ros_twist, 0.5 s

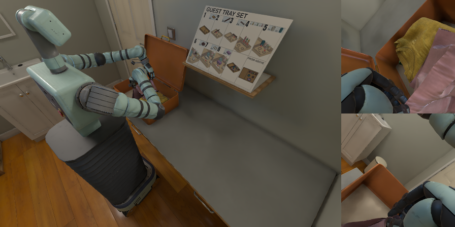R 393 87 165, 4 17 -98, 21 96 17, 0, tips 13 35 103, 18 47 105, 3 47 104. L 544 67 164, 4 13 -99, 1 99 13, 0, tips 14 -36 102, 18 -47 105, 4 -47 105. Base. Camera -128 -755 836, 50 48 -72, 64 -77 -7

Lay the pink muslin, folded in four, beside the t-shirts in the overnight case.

right_twist: {linear: {x: 0.010, y: 0.062, z: -0.048}, angular: {x: 0.00, y: 0.01, z: -0.02}}
right_gripper: {position: 0.000}
right_thumb: {thumb_x: 0.000, thumb_y: 0.000, thumb_z: 0.000}
right_index: {index_x: 0.000, index_y: 0.000, index_z: 0.000}
right_middle: {middle_x: 0.000, middle_y: 0.000, middle_z: 0.000}
left_twist: {linear: {x: 0.010, y: 0.061, z: -0.048}, angular: {x: 0.13, y: 0.01, z: 0.00}}
left_gripper: {position: 0.000}
left_thumb: {thumb_x: 0.000, thumb_y: 0.000, thumb_z: 0.000}
left_index: {index_x: 0.000, index_y: 0.000, index_z: 0.000}
left_middle: {middle_x: 0.000, middle_y: 0.000, middle_z: 0.000}
cmd_vel: {linear: {x: 0.000, y: 0.000}, angular: {z: 0.000}}
